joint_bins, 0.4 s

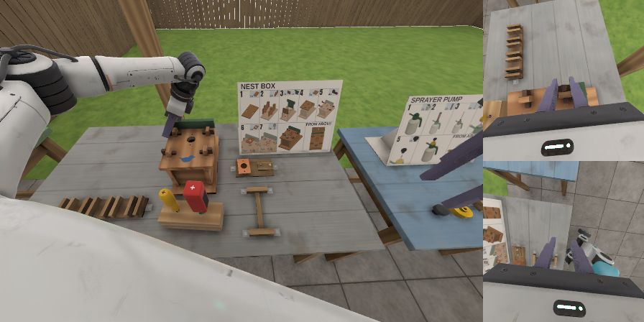R joints 131 59 -108 116 -64 97 127, 369 -264 327, 0 0 -100, -95 -32 0, 40. L joints 92 42 -104 75 -105 105 142, 506 427 162, -19 52 -84, 94 35 0, 30. Torso joints 385. Base. Head 17 52. Camera 142 22 567, 59 18 -78, 29 -96 0

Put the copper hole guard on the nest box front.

130 127 129 126 130 130 128 80 148 130 121 133 139 136 123 139 124 128 128 128 128 128
